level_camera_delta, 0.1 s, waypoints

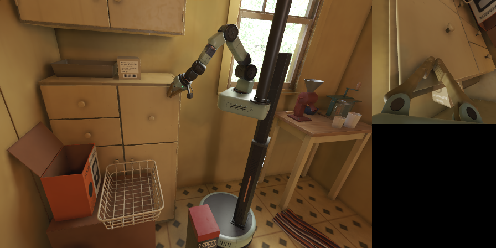R -72 259 944, -61 71 36, -75 -35 -56, 0. Camera 1326, 3 41 91, 100 -6 0

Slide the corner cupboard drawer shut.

R500499497
